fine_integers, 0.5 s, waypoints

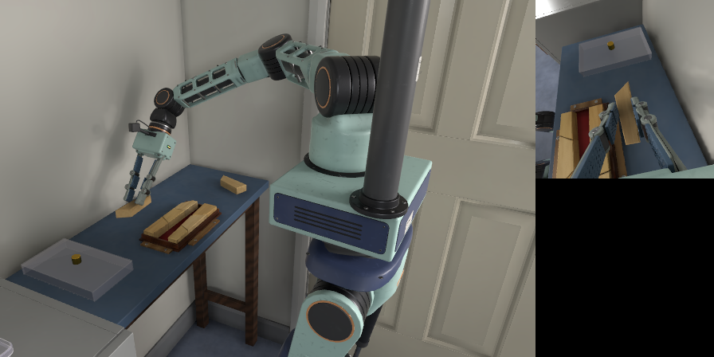R 592 23 97, -6 64 -77, 99 11 1, 26. Base. Camera -212 723 625, 44 -79 -42, -87 -50 2
59250,2253,9716,-16988,-19133,-6314,2631,0,0,0

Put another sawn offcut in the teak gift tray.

51121,-6070,9472,-16885,-19049,-6323,1577,-29,0,0
